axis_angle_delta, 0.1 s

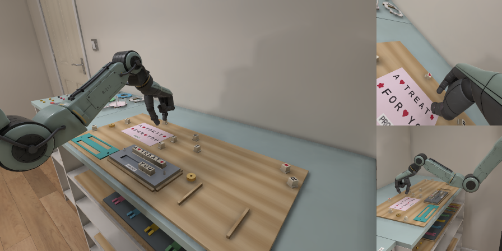R 374 608 931, 12 -2 -99, 43 90 3, 14, tips 19 33 148, 20 80 150, 8 53 89, -13 49 80. Base. Camera 558 -117 1220, -9 91 -40, 100 10 -1

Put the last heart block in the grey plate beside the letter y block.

position: -0.1 5.4 -0.2; rotation: 0.57 0.62 0.55 5.0; gripper: 1.4; thumb: 0.0 -0.1 0.0; index: 0.0 0.0 0.0; middle: 0.0 0.0 0.0; ring: 0.0 0.0 -0.1
base: 0.0 0.0 0.0
